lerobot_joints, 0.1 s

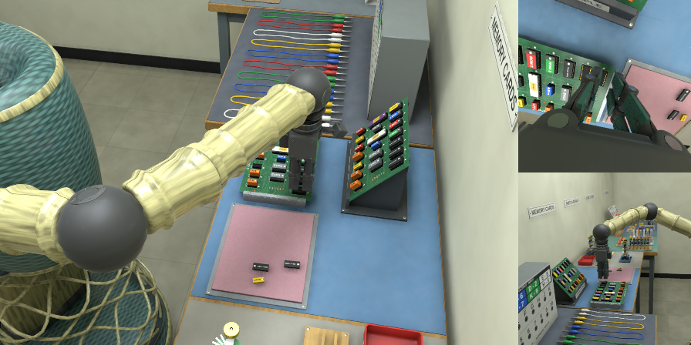R joints 112 -1 83 91 112 83 65, 592 304 72, 0 0 -100, 41 -91 0, 20. Torso joints 468. Camera 989 -457 911, -40 60 -69, 83 55 0
{"j1.pos": 112.4, "j2.pos": -1.3, "j3.pos": 83.3, "j4.pos": 90.7, "j5.pos": 112.3, "j6.pos": 83.0, "j7.pos": 65.4, "grip.pos": 18, "t1.pos": 467.6}

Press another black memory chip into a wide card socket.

{"j1.pos": 112.0, "j2.pos": 4.1, "j3.pos": 82.5, "j4.pos": 93.2, "j5.pos": 112.1, "j6.pos": 83.6, "j7.pos": 61.4, "grip.pos": 18, "t1.pos": 467.6}
